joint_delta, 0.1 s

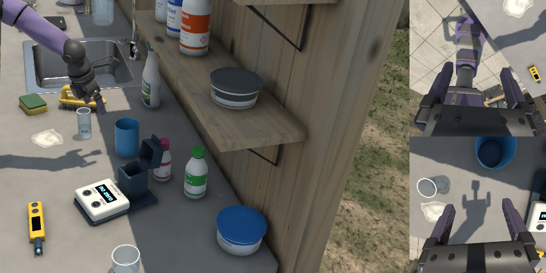R joints 112 -5 129 88 82 45 122, 409 -350 175, 28 -12 -95, -36 -93 1, 68. L joints 105 9 -85 89 103 -98 81, 326 -37 308, 0 0 -100, 0 -100 0, 68. Torso joints 520. Camera -522 -1073 826, 78 32 -54, 42 -90 9

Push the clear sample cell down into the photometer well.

R470432507475492511581500 L500499500500500501501500
